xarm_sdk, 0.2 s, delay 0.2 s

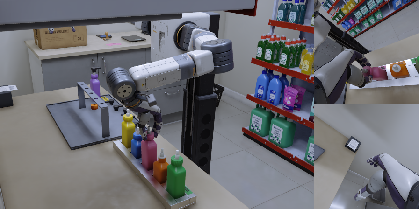R 491 -434 325, 0 0 -100, 100 0 0, 96, tips 15 -12 123, 21 106 124, 4 106 125, -13 107 122, -28 104 102. L 411 512 145, 1 0 -100, 93 38 1, 24, tips 14 -27 124, 24 -65 125, 6 -67 125, -10 -43 56, -22 -41 51. Base. Camera 792 1346 640, -40 -83 -39, -90 43 1
right.set_servo_cartesian([491.5, -433.9, 325.1, -180.0, 0.0, 90.0])
right.set_gripper_position(850)
right.move_thumb(15.0, -12.0, 123.1)
right.move_index(21.1, 105.6, 124.2)
right.move_middle(4.0, 106.3, 125.3)
right.move_ring(-12.5, 106.7, 121.6)
right.move_little(-28.1, 104.4, 102.2)
left.set_servo_cartesian([411.4, 511.6, 145.4, 179.6, 0.2, 112.2])
left.set_gripper_position(211)
left.move_thumb(14.4, -27.5, 124.1)
left.move_index(23.8, -65.1, 124.9)
left.move_middle(6.1, -67.5, 125.4)
left.move_ring(-10.4, -42.9, 56.0)
left.move_little(-21.9, -41.5, 50.9)
base.move(0.0, 0.0, 0.0)

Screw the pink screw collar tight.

right.set_servo_cartesian([491.7, -434.2, 324.8, -180.0, 0.0, 90.0])
right.move_thumb(14.9, -12.0, 123.1)
left.set_servo_cartesian([410.2, 512.0, 145.5, 179.5, 0.2, 119.7])
left.set_gripper_position(205)
left.move_thumb(14.3, -26.6, 124.1)
left.move_index(23.9, -66.1, 125.0)
left.move_middle(6.1, -68.6, 125.4)
left.move_ring(-10.7, -43.1, 55.8)
left.move_little(-21.4, -41.5, 50.8)
base.move(0.0, 0.1, 0.0)
